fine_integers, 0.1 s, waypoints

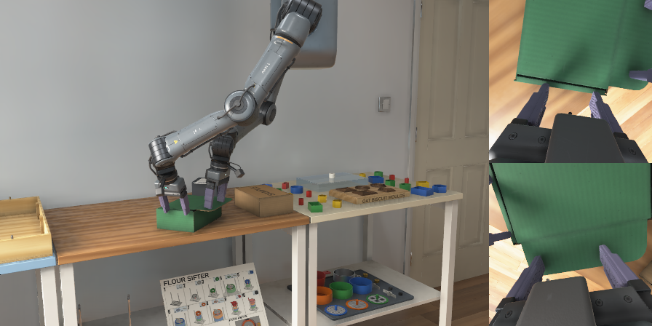R 334 72 95, 17 -7 -98, -38 -93 0, 94. L 465 134 83, -13 -34 -93, -93 38 0, 70. Base. Camera 211 1791 515, 1 -99 -16, -100 -1 -2
33401,7212,9489,30337,-5930,2774,9400,46500,13373,8281,15749,-23393,2999,6984,0,0,0

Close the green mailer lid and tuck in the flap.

32060,7539,6421,30207,-5852,3429,9400,45839,13573,7241,16021,-23443,2858,7010,-51,9,1
